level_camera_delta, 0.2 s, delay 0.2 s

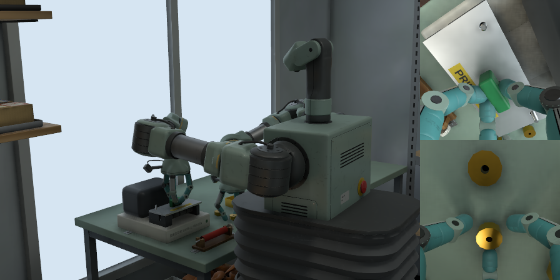R 64 644 1826, 0 100 0, 96 0 26, 43, tips 0 -29 147, 25 15 146, -26 15 146. L -121 552 1731, 0 100 0, -74 0 67, 10, tips 0 19 146, 7 -8 143, -7 -7 143. Base. Camera 658, -1 20 98, 100 3 0

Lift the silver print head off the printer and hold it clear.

R499490500500500500502t500500499i502501500m500500500 L499457499500500500490t500485493i491509494m508508494 B500500500
